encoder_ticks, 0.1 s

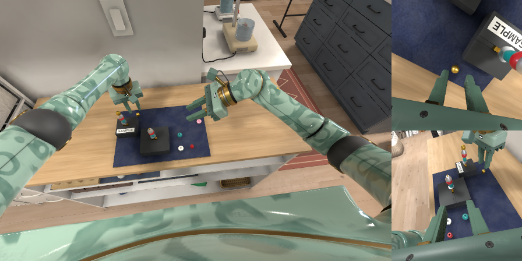R joints 35 32 -44 102 -117 71 -68, 437 -36 179, 8 82 -57, 100 -8 2, 34. L joints 61 11 -57 38 81 -98 68, 581 195 59, -1 1 -100, -29 96 1, 28. Torso joints 449. Base. Camera 101 -9 621, 51 -7 -86, -13 -99 0
2447,2415,1543,3203,720,2856,1280,34,2748,2171,1404,2484,2966,936,2823,28,449,0,0,2048

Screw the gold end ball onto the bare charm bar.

2447,2415,1543,3202,721,2856,1279,34,2746,2169,1401,2482,2960,944,2821,28,449,0,0,2048
